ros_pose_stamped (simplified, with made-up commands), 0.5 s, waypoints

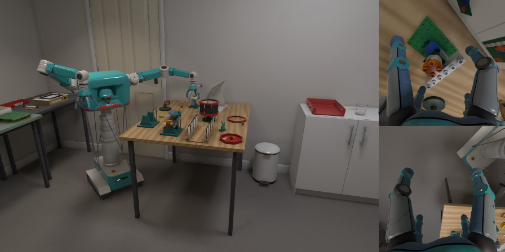R 475 -278 224, -1 0 -100, 0 100 0, 126, tips 0 -73 123, 72 0 123, 0 72 123, -72 0 123. L 326 770 108, 0 0 -100, 87 49 0, 111, tips 0 63 124, 86 0 117, 0 -61 123, -84 0 117. Base. Camera 2324 -721 714, -76 55 -34, 59 81 0
right_pose: {position: {x: 0.4747, y: -0.2781, z: 0.2244}, orientation: {x: -0.001, y: -1.000, z: 0.001, w: 0.003}}
right_gripper: {position: 0.1261}
right_thumb: {thumb_x: 0.0000, thumb_y: -0.0726, thumb_z: 0.1232}
right_index: {index_x: 0.0724, index_y: 0.0000, index_z: 0.1233}
right_middle: {middle_x: 0.0000, middle_y: 0.0724, middle_z: 0.1233}
right_ring: {ring_x: -0.0724, ring_y: 0.0000, ring_z: 0.1233}
left_pose: {position: {x: 0.3262, y: 0.7696, z: 0.1081}, orientation: {x: -0.504, y: -0.864, z: -0.002, w: 0.001}}
left_gripper: {position: 0.1108}
left_thumb: {thumb_x: 0.0000, thumb_y: 0.0634, thumb_z: 0.1235}
left_index: {index_x: 0.0857, index_y: 0.0000, index_z: 0.1170}
left_middle: {middle_x: 0.0000, middle_y: -0.0607, middle_z: 0.1230}
left_ring: {ring_x: -0.0841, ring_y: 0.0000, ring_z: 0.1170}
base: {forward: 0.0000, left: 0.0000, turn_left: 0.000}

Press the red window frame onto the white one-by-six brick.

right_pose: {position: {x: 0.4744, y: -0.2781, z: 0.2245}, orientation: {x: -0.001, y: -1.000, z: 0.001, w: 0.003}}
right_thumb: {thumb_x: 0.0000, thumb_y: -0.0725, thumb_z: 0.1232}
right_index: {index_x: 0.0723, index_y: 0.0000, index_z: 0.1233}
right_middle: {middle_x: 0.0000, middle_y: 0.0723, middle_z: 0.1233}
right_ring: {ring_x: -0.0723, ring_y: 0.0000, ring_z: 0.1233}
left_pose: {position: {x: 0.3263, y: 0.7690, z: 0.1305}, orientation: {x: -0.504, y: -0.864, z: -0.002, w: 0.001}}
left_gripper: {position: 0.1087}
left_thumb: {thumb_x: 0.0000, thumb_y: 0.0609, thumb_z: 0.1228}
left_index: {index_x: 0.0931, index_y: 0.0000, index_z: 0.1113}
left_middle: {middle_x: 0.0000, middle_y: -0.0612, middle_z: 0.1231}
left_ring: {ring_x: -0.0941, ring_y: 0.0000, ring_z: 0.1104}
